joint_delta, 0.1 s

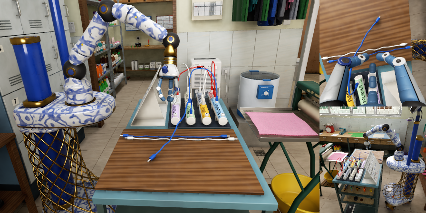R joints -3 32 -15 91 -14 60 -142, 538 -150 1018, -7 -33 -94, -77 62 -16, 21, tips 0 -18 147, 16 9 147, -16 9 147. Torso joints 564. Base. Camera 582 -1065 1345, -8 93 -37, 100 7 -4

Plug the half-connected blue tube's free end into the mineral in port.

R572575521441463550329499t500501500i500500500m500500500 B500500500
